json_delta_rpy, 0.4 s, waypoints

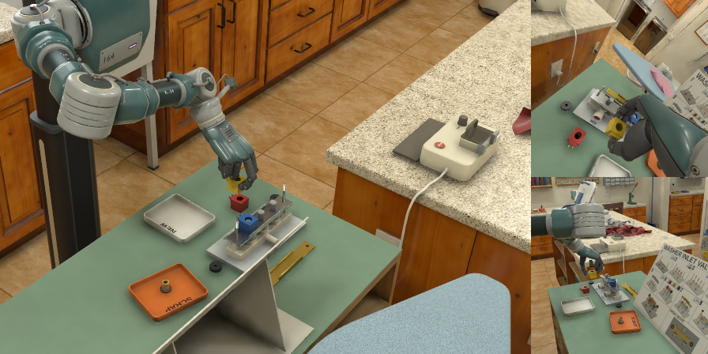R 456 2 974, 0 1 -100, 100 0 0, 36, tips 15 21 124, 24 72 125, 6 72 125, -10 41 58, -21 40 53. Base. Camera 1312 -1154 2045, -45 67 -59, 81 59 5

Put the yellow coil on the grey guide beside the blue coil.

{"arm": {"position": {"x": 74.4, "y": -14.2, "z": 3.8}, "rotation": {"roll": -0.4, "pitch": 0.1, "yaw": -0.5}, "grip": 0.23, "thumb": {"thumb_x": 1.0, "thumb_y": 13.9, "thumb_z": -3.1}, "index": {"index_x": -1.4, "index_y": -7.2, "index_z": -2.1}, "middle": {"middle_x": -0.2, "middle_y": -6.1, "middle_z": -1.7}, "ring": {"ring_x": -1.0, "ring_y": 1.3, "ring_z": -1.9}, "little": {"little_x": 0.1, "little_y": 0.9, "little_z": -1.5}}}
